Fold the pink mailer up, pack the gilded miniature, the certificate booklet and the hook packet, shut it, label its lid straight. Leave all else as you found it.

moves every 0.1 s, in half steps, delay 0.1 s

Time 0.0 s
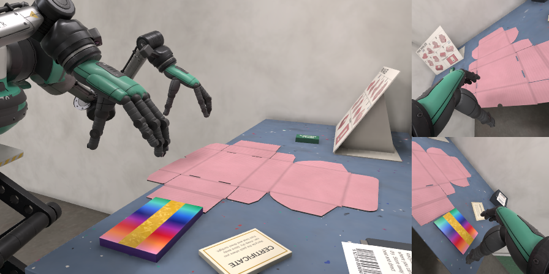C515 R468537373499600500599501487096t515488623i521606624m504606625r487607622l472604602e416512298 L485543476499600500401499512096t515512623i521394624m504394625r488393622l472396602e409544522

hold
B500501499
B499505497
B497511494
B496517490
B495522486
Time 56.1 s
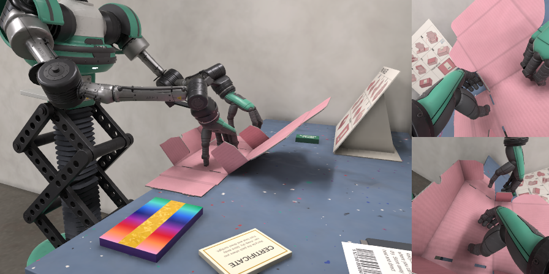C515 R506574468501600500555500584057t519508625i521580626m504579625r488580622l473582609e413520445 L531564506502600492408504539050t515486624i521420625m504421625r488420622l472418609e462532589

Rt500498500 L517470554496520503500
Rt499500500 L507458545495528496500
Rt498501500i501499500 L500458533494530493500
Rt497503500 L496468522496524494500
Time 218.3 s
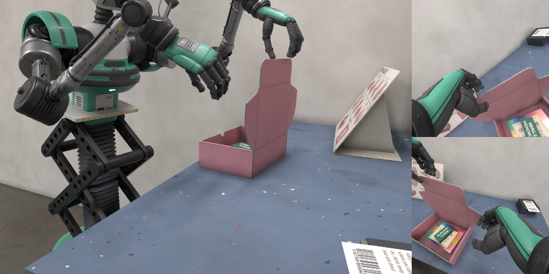C515 R503520432526583549589499455035t515522624i521572626m504571625r488572622l473575609e402529439 L551502473509599489416513553034t515478624i521429626m504428625r487428622l473426609e506510555

R509492486 L499530502
R503496495501502498500 L499520502
hold
hold
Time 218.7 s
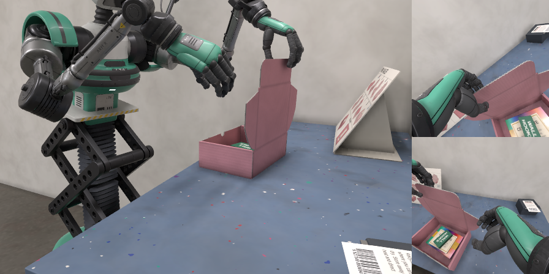C515 R505518429528581552588500453035t515522624i521572626m504571625r488572622l473575609e404527439 L551508473508599489416513553035t515478624i521429626m504428625r487428622l473426609e506514557

L500500500
hold
Lt500497500i500504500m500503500r500503500l500502500
Lt500494500i500506500m500505500r500505500l500505500
Lm500505500r500505500
Lt500495500i500506500m500505500r500505500l500505500
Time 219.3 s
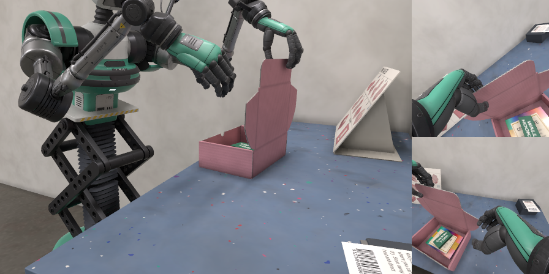C515 R505518429528581552588500453035t515522624i521572626m504571625r488572622l473575609e404527439 L551508473508599489416513553030t515476624i521432626m504430625r487430622l473428609e506514557

Lt500496500i500506500m500505500r500505500l500505500
Lt500496500i500506500m500505500r500505500l500505500
Lt500496500i500506500m500505500r500505500l500505500
Lt500496500i500506500m500505500r500505500l500505500
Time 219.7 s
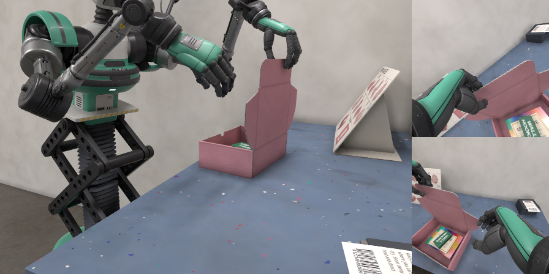C515 R505518429528581552588500453035t515522624i521572626m504571625r488572622l473575609e404527439 L551508473508599489416513553019t515471624i521438626m504436625r487436622l473433609e506514557

Lt500496500i500506500m500505500r500505500l500505500
Lt500495500i500507500m500505500r500506500l500505500
Lt500495500i500506499m500505500r500506500l500505500
Lt500495500m500505500r500506500l500505500
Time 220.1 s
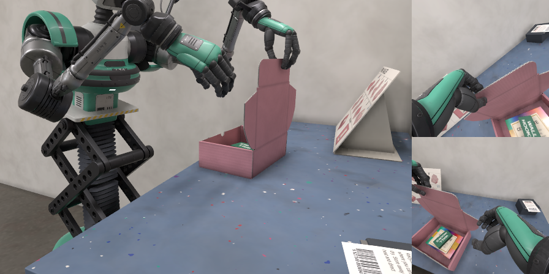C515 R505518429528581552588500453035t515522624i521572626m504571625r488572622l473575609e404527439 L551508473508599489416513553006t515465624i521445626m504443626r487443622l473440609e506514557

Lt500495500m500505500l500505500
Lt501493497i500506498m500501499r500507500l500508500
Lt501485494i499510496m500502498r501503499
Lt502479491i499514495m500504497r501505498
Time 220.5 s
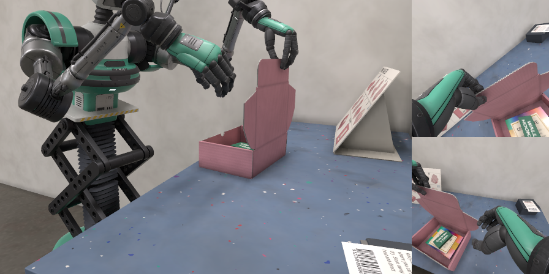C515 R505518429528581552588500453035t515522624i521572626m504571625r488572622l473575609e404527439 L551508473508599489416513553000t515463625i521448626m504447626r487448623l473446610e506514557

Lt502478491i499512495m500503498r501505498l501502499
Lt502478491r501504498l501503499
hold
Lr501504498l501502499
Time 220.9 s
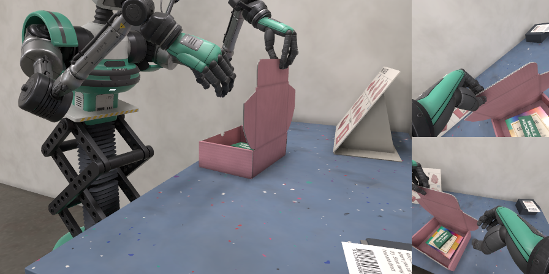C515 R505518429528581552588500453035t515522624i521572626m504571625r488572622l473575609e404527439 L551508473508599489417513554000t515463624i521450625m504449624r488449622l472449610e506514557

Lr500503498
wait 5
L497498501497498496500
L494500504493498490500
L488502507489500482500
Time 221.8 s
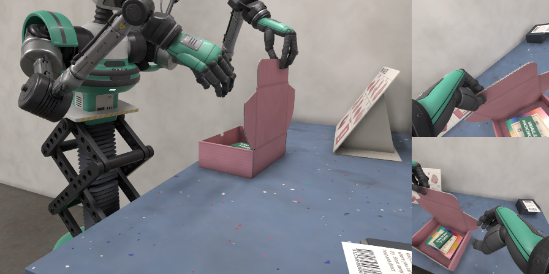C515 R505518429528581552588500453035t515522624i521572626m504571625r488572622l473575609e404527439 L551508473510599488417515553000t515462624i521450625m504449624r487449622l472449610e506514557

L482504511482500472500
L478506514477500465500
L477510516476500462500
L477514516476498462500l502503499
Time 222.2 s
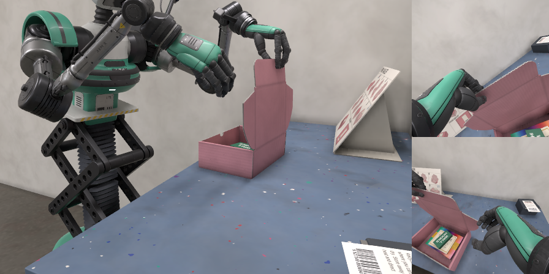C515 R505518429528581552588500453035t515522624i521572626m504571625r488572622l473575609e404527439 L548509475530592474423540550000t515462624i521450625m504448624r487449622l472448610e506524565

L480520515474498461500
L481524513474498461500
L484528510476500462500
L489532510476500462500
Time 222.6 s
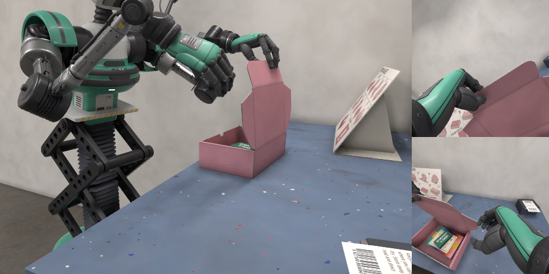C515 R505518429528581552588500453035t515522624i521572626m504571625r488572622l473575609e404527439 L544510477552576460436565541000t515462624i521449626m504448624r487449622l473446610e502536578

L492538507474498461500e466546553
L493540506473498463500
L495542506475498464500
L497542505476498462500t501481492i498515494m501504498
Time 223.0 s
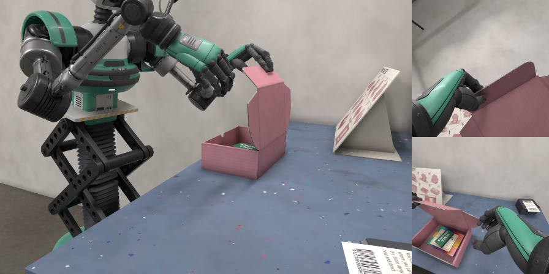C515 R505518429528581552588500453035t515522624i521572626m504571625r488572622l473575609e404528439 L541513479571546447462589525000t516460624i521448626m504448624r487449622l473447610e496545589

L501542503478498463500e459536516
L502538501478500467500e473522510
L504532502482500476500e485512504
L504524502488500483500e491506500
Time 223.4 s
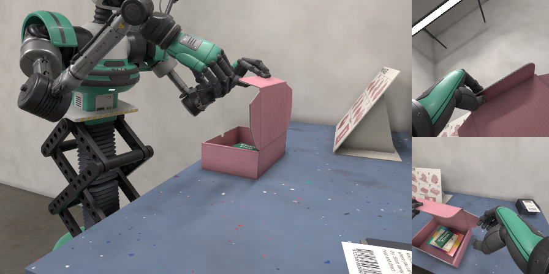C515 R505518429528581552588500453035t515522624i521572626m504571625r488572622l473575609e404528439 L540518480580517442486599510000t515461624i520448626m505448624r487448622l473448610e488552593

hold
hold
hold
L507508499t501490497i500507498m500502500r501502499l500501500
L507510499502498505500t500501500i500501500m500501500r500501500l501500500
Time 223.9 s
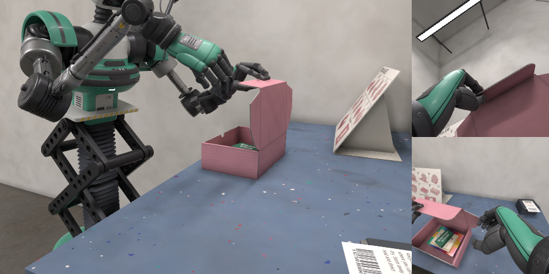C515 R505518429528581552588500453035t515522624i521572626m504571625r488572622l473575609e404527439 L540519480581510442492599506000t515461624i520448626m505448624r487448622l473449610e487553593

L510514498503496508500i500499500m500499500r500499500l500499500
L511518496505494509500t500501500i500499500m500498500r500498500l500498500
L511520494507494510500t500502500i500498500m500498500r500498499l500499500
L511520494507494510500i499498499m500498499r500498499l500497500
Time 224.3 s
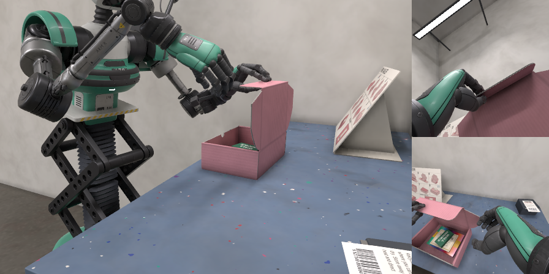C515 R505518429528581552588500453035t515522624i521572626m504571625r488572622l473575609e404527439 L541521479582515444488599509003t515462624i520445627m505445625r487445622l474447610e486554592

L509520495506496507500t500509500i499488499m500491499r500492499l500491500
L508522497504496506500t500513500i500483497m500484499r500487499l499486500
L505524498t500511500i501484497m500484500r501487499l499485500
L505524498t500506500i502489497m500488500r501488498
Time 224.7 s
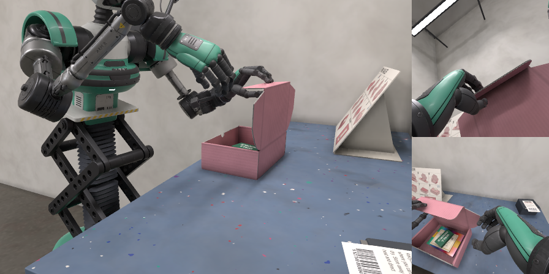C515 R505518429528581552588500453035t515522624i521572626m504571625r488572622l473575609e404527439 L542525479582520447483598511026t515472624i519431625m504432624r486433622l473436610e485555590

R500500500 L505526498i502500500r502493499l499494499
L508526497i501505501m499498500r502497499l500496499
L508526497i500508502m499501500
L509524495i500509501m499503501r501500500l500499500
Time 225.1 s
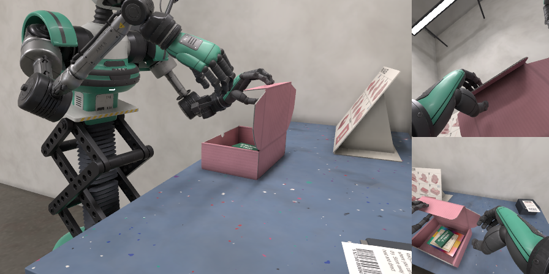C515 R505518429528581552588500453035t515522624i521572626m504571625r488572622l473575609e404527439 L542529478582520447483598511038t515476624i521424625m504422624r488424620l473427609e484555590

L507520494i500510501m500505501r499505501l500501500
L506514496i500511500m500506501r499506501
L503506499i500511499m500506500
L500500500503500504500i500510498m500506499
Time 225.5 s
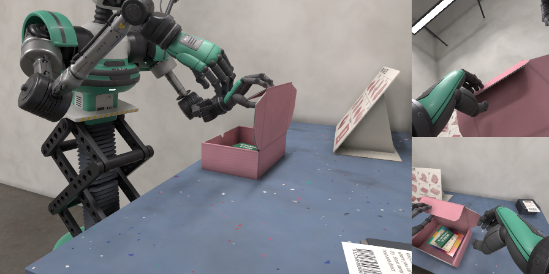C515 R505518429528581552588500453035t515522624i521572626m504571625r488572622l473575609e404527439 L543531478582520447483598511034t515476624i521428627m504426626r488427621l473427609e484555590

L494490504505500504500
L489480508504500506500m501504499
L483470512505500509500i500505498m501502500
L480462515507500512500m500499500
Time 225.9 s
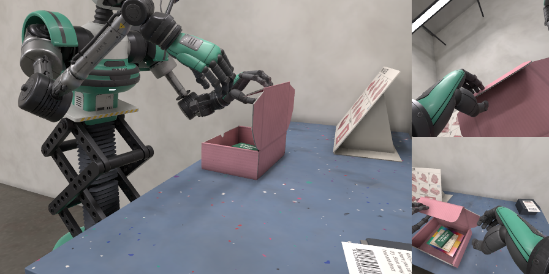C515 R505518429528581552588500453035t515522624i521572626m504571625r488572622l473575609e404527439 L541528479582523447481597512029t515476624i521433626m504431625r488430621l473427609e484556591

L475456519511498514500i500502498m500499500e507496508
L470456521512498517500m500499500e510494507
L465458523511500518500i499499500e511492505
L462464524511500518500i499498501
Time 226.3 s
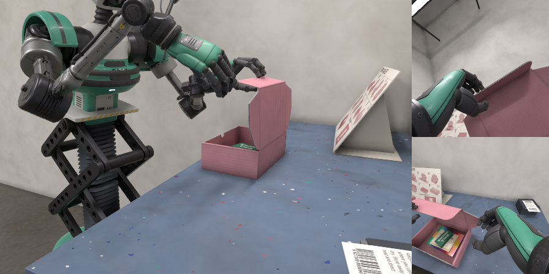C515 R505518429528581552588500453035t515522624i521572626m504571625r488572622l473575609e404528439 L535519483578537450469593520027t515476624i521436624m504431625r488430621l473427609e485555592

L467474520509500513500i500496501
L475484515507500510500i500496501
hold
L496498503
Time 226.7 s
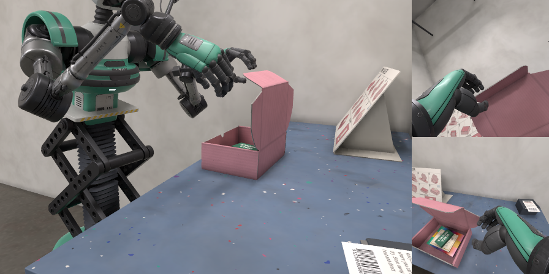C515 R505518429528581552588500453035t515522624i521572626m504571625r488572622l473575609e404527439 L528515487574547452461588525029t515476624i521432625m504431625r488430621l473427609e486554592

hold
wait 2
B497505503
B494511508
B493512509
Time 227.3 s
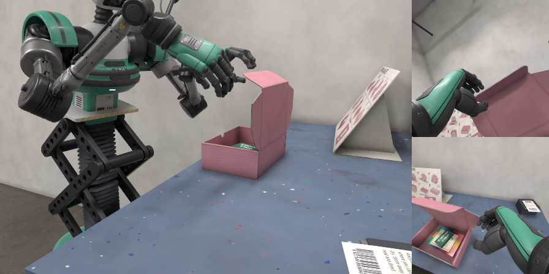C515 R506519429528581552588500453035t515522624i521572626m504571625r488572622l473575609e405527439 L529515488574547452461588525030t515476624i521431625m504431625r488430621l473427609e486554593

hold
hold
hold
hold
